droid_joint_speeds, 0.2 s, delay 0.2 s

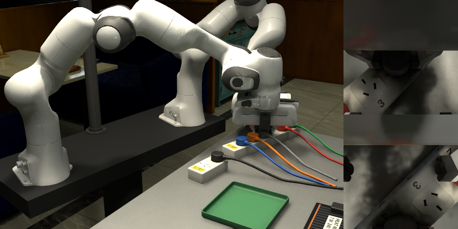R joints 32 43 11 82 6 55 -90, 594 136 52, -12 17 -98, 80 60 0, 36. L joints 110 -54 -110 139 -95 12 21, 548 187 52, 38 -51 -77, -80 -60 0, 80. Camera 1313 -995 588, -67 66 -34, 71 71 -2

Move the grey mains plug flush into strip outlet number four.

[0.00, 0.00, 0.00, -0.01, 0.00, 0.00, 0.00, 0.40, 0.00, 0.00, 0.00, 0.00, 0.00, 0.00, 0.00, 0.00]
